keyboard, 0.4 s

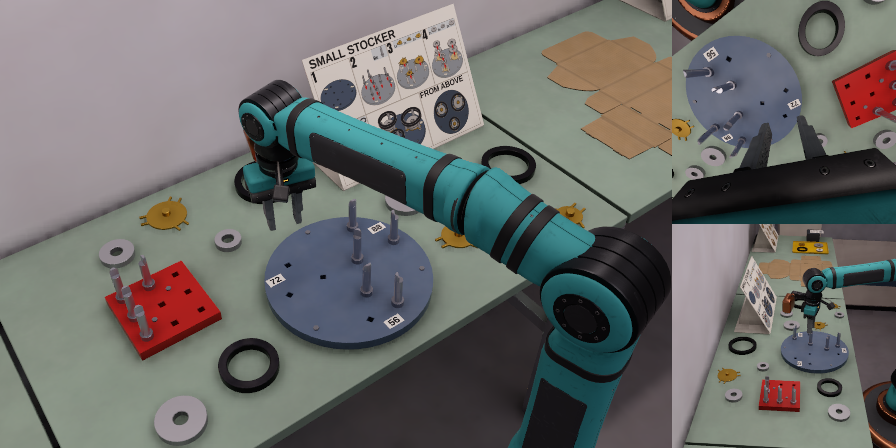R -109 886 936, 1 100 0, -94 1 -34, 36. Camera 1899, -1 69 72, 100 2 0

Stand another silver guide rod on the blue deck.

> a117 w7 q17
